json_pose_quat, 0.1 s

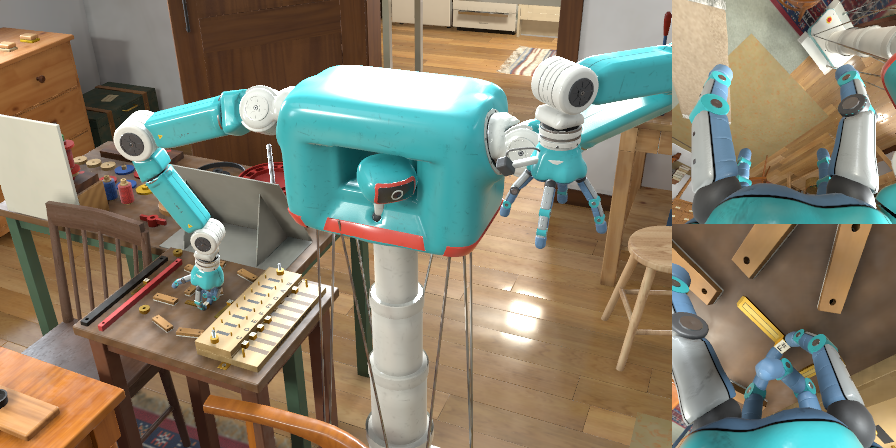R 65 -503 15, 0 -19 -98, -2 98 -19, 67, tips 0 -97 106, 11 0 124, 0 -17 79, -12 0 123. L 269 379 559, 0 0 -100, 1 -100 0, 126, tips 0 73 123, 73 0 123, 0 -73 123, -73 0 123. Base. Camera 1318 573 1162, -76 -41 -50, -45 89 -6
{"right": {"position": [0.065, -0.503, 0.015], "rotation": [0.000, 0.011, -0.996, 0.094], "gripper": 0.067, "thumb": [0.000, -0.097, 0.106], "index": [0.011, 0.000, 0.124], "middle": [0.000, -0.017, 0.079], "ring": [-0.012, 0.000, 0.123]}, "left": {"position": [0.269, 0.379, 0.559], "rotation": [0.002, -1.000, -0.003, -0.002], "gripper": 0.126, "thumb": [0.000, 0.073, 0.123], "index": [0.073, 0.000, 0.123], "middle": [0.000, -0.073, 0.123], "ring": [-0.073, 0.000, 0.123]}, "base": [0.000, 0.000, 0.000]}

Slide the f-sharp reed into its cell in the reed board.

{"right": {"thumb": [0.000, -0.098, 0.105], "index": [-0.005, 0.000, 0.114], "ring": [0.004, 0.000, 0.115]}}
